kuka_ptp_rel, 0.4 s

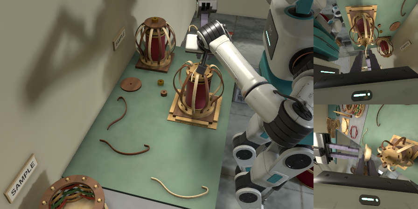R joints 123 39 -102 110 -40 50 57, 376 35 350, -5 70 -71, 4 -71 -70, 11. L joints 117 64 -93 118 -45 66 -38, 370 100 348, 2 -70 -72, 100 -2 4, 24. Torso joints 366. Base. Camera 412 1019 958, 10 -73 -68, -99 -13 -1

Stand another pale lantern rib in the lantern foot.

R: PTP_REL {A1 -0.52, A2 -4.76, A3 5.00, A4 -7.80, A5 -3.19, A6 12.93, A7 -21.02}
R: GRIP(0.4)
L: PTP_REL {A1 3.19, A2 7.78, A3 -6.08, A4 -1.02, A5 -7.06, A6 8.01, A7 7.96}
